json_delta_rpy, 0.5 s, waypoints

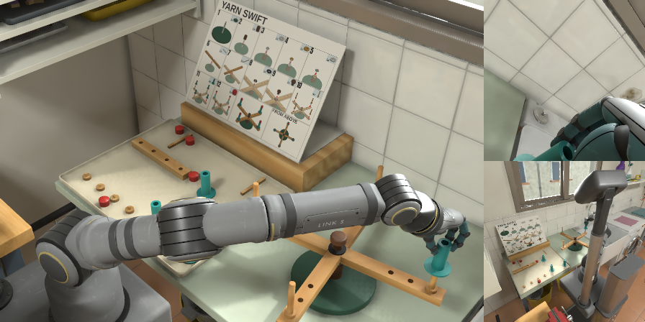R 529 -438 215, 17 -6 -98, 90 -39 18, 16, tips 13 23 104, 17 51 106, 3 52 105. Base. Camera -265 -717 991, 57 56 -61, 70 -72 0

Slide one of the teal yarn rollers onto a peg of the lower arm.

{"arm": {"position": {"x": 0.9, "y": -2.0, "z": -56.9}, "rotation": {"roll": 1.1, "pitch": 0.3, "yaw": 0.1}, "grip": 0.02, "thumb": {"thumb_x": 2.2, "thumb_y": 15.2, "thumb_z": -4.0}, "index": {"index_x": 0.1, "index_y": -10.8, "index_z": -3.4}, "middle": {"middle_x": 0.3, "middle_y": -3.3, "middle_z": -1.2}}, "base": {"forward": 0.4, "left": 0.1, "turn_left": -0.1}}
